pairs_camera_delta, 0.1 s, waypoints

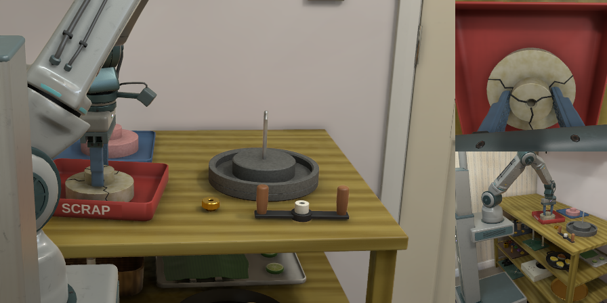R -226 38 1342, -2 95 32, 2 32 -95, 52. Base. Camera 519, 2 -95 -32

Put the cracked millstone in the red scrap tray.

position x=+0 y=+4 z=+1 rotation rx=-0.2 ry=-0.1 rz=-0.1 grip=-10 | base forward=+0 left=+0 turn_left=+0.0
